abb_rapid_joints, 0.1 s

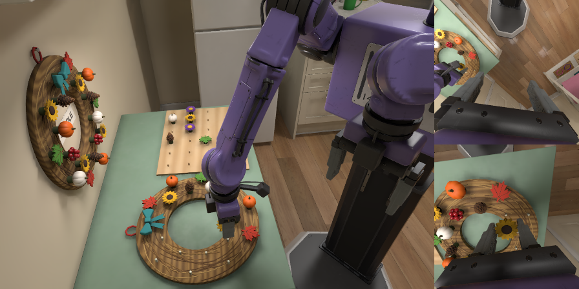R joints 127 -16 -1 103 32 -30 30, 478 -183 102, 0 0 -100, 53 85 0, 44. L joints 134 29 67 116 98 91 -133, 383 55 361, 0 0 -100, 0 100 0, 94. Torso joints 839. Base. Camera 769 146 738, -49 -59 -64, -74 67 -5
T_ROB_R: MoveAbsJ [127.4,-16.2,-0.9,102.7,32.0,-30.0,29.9], vmax, fine, tool0;
T_ROB_R: g_MoveTo 44.4;
T_ROB_L: MoveAbsJ [134.1,29.4,67.0,115.7,98.1,91.3,-132.9], vmax, fine, tool0;
T_ROB_L: g_MoveTo 94.0;
Set_torso [839.2];
Set_base [0.0,0.0,0.0];

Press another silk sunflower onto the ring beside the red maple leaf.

T_ROB_R: MoveAbsJ [121.4,-13.2,0.3,100.5,26.6,-23.9,30.3], vmax, fine, tool0;
T_ROB_R: g_MoveTo 34.4;
T_ROB_L: MoveAbsJ [134.1,29.3,67.0,115.4,98.1,91.4,-133.1], vmax, fine, tool0;
Set_base [0.0,0.1,0.0];
